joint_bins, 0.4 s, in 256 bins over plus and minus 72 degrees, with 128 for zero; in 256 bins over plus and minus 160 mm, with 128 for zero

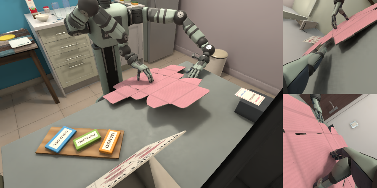R joints 124 -7 46 116 40 42 -2, 486 42 838, 33 1 -95, 85 44 30, 81, tips 12 -11 103, 18 89 104, 3 90 105, -11 90 102. L joints 95 50 38 56 -22 -56 -89, 581 329 798, 15 -31 -94, -39 86 -34, 23, tips 46 -87 62, 22 -118 85, 4 -128 86, -14 -119 85. Torso joints 641. Base. Camera 1153 -326 1379, -68 35 -65, 47 88 -3

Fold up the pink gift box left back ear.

128 128 128 128 128 128 128 231 128 127 127 128 128 128 128 128 128 128 128 128 126 123 130 136 126 140 129 75 128 128 128 128 128 128 128 128 128 127 126 126 128 128 128 128
